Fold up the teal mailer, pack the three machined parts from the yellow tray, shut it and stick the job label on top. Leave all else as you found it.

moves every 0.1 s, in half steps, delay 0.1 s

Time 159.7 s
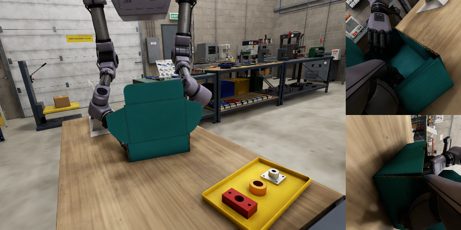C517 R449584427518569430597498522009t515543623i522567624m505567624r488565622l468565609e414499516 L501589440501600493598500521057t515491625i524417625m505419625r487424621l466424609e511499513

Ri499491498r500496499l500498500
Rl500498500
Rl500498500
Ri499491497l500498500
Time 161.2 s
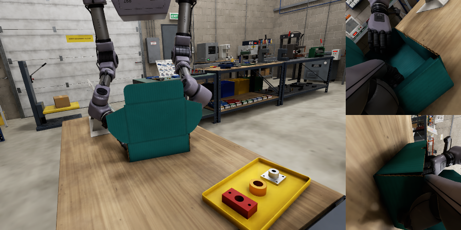C517 R448585427517569430598498522005t515544623i522564624m505564624r488564621l468565610e414499516 L501589440501600493598500521057t515491625i524417625m505419625r487424621l466424609e511499513

R501518502t503507498m500501500l500499500
R499518503t502508497i500499500r500499500l500500501
Rt502507497r500500501
Ri500500501l500499500
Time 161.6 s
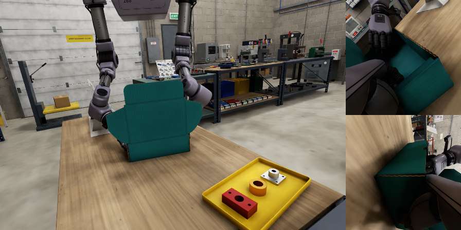C517 R448586427517570431598498521007t514543623i522564624m505565624r488564621l468565610e414499515 L501589440501600493598500521058t515491625i524417625m505419625r487424621l466424609e511499513

Rt502506498r500499500
R499512503r500498499
Ri500500499
R498510501493494499500t502500500i500503500m500504501r500502500l499503500
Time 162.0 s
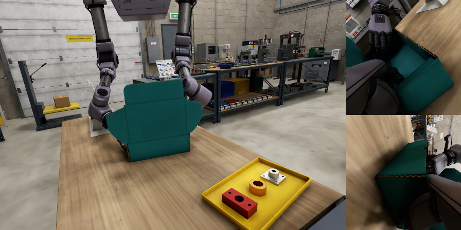C517 R448586427517571432598498521007t514543623i522564625m505565624r488565622l468565610e414499515 L501589440501600493598500521058t515491625i524417625m505419625r487424621l466424609e511499513

R498508501493490499500t501482502i501513501m500512502r499507501l498510501
R497504499495488498500t501472502i502520501m500519501r498520500l496520500
R496498500495488498500t501468501i502518501m500516501l496518500
R497482499499490498500i501511500m500511500r499515499
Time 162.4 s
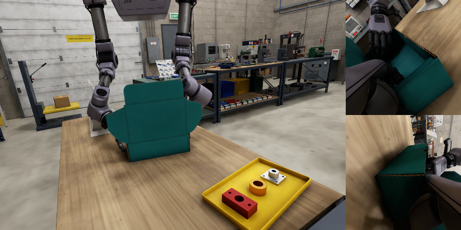C517 R449585427520571433596498526041t515523625i523579626m505580626r487577622l465579611e414499514 L501589440501600493598500521058t515491625i524417625m505419625r487424621l466424609e511499513

R497464499510490497500l499504499
R500454500521492496500
R501454502528494497500l499503499
R499456503531494500500l499503499
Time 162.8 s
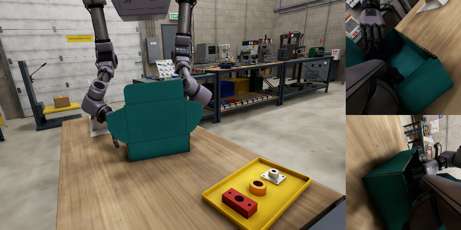C517 R449578427525578442595493531064t515508625i524587626m505587626r486587621l464584610e413499514 L501589440501600493598500521057t515491625i524417625m505419625r487424621l466424609e511499513

R496460502532494502500
R495464503532496502500l499503499
R494470505530498503500
R493472508530498503500
